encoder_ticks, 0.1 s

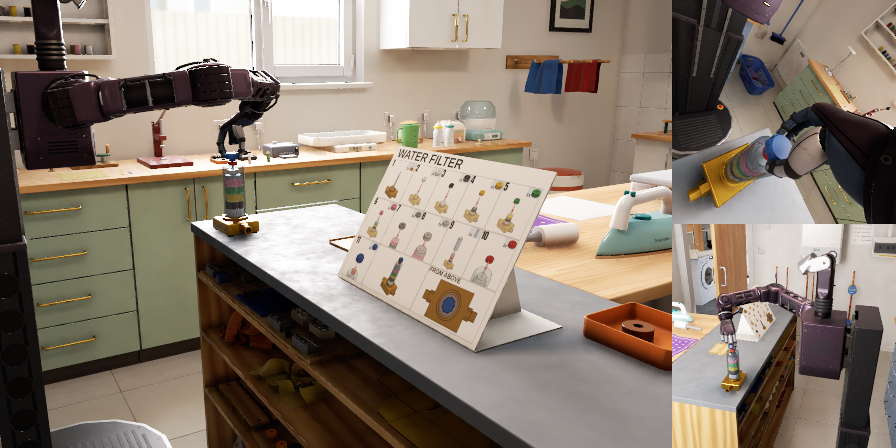R joints 100 41 -100 89 135 -79 -79, 454 -97 208, -2 1 -100, -53 85 2, 34, tips 13 16 105, 20 62 105, 5 64 105, -8 34 56, -18 32 50. Torso joints 724. Base. Camera -121 -1652 419, 48 84 -24, 87 -50 -1
3190,2516,910,3061,3586,1151,1145,34,13,16,105,20,62,105,5,64,105,-8,34,56,-18,32,50,724,0,0,2048

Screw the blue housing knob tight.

3194,2506,901,3051,3591,1135,1111,19,13,20,104,20,61,105,5,61,104,-8,34,56,-18,32,49,724,0,0,2048
